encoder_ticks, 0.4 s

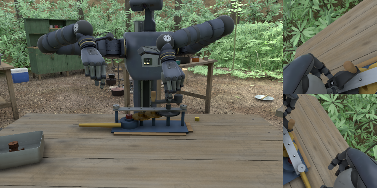R joints 106 72 -91 113 85 -67 25, 519 -293 182, 0 0 -100, 95 33 0, 23, tips 15 20 124, 15 74 125, 6 44 74, -10 40 66, -22 39 60. L joints 110 11 -107 95 -108 73 -92, 561 -37 127, -1 2 -100, -100 1 1, 7, tips 16 -31 124, 16 -62 125, 7 -45 63, -10 -43 56, -22 -42 51. Torso joints 581. Base. Camera 1305 -274 360, -95 17 -27, 18 98 -1
3251,2865,1015,3337,3018,1284,2334,23,15,20,124,15,74,125,6,44,74,-10,40,66,-22,39,60,3302,2171,834,3124,814,2881,1000,7,16,-31,124,16,-62,125,7,-45,63,-10,-43,56,-22,-42,51,581,0,0,2048

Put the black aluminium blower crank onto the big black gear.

3251,2865,1015,3338,3018,1284,2334,24,15,20,124,15,74,125,6,43,74,-10,40,66,-22,39,60,3293,2169,827,3127,801,2876,1011,0,17,-42,121,17,-51,122,7,-45,63,-10,-43,56,-21,-42,51,581,0,0,2048
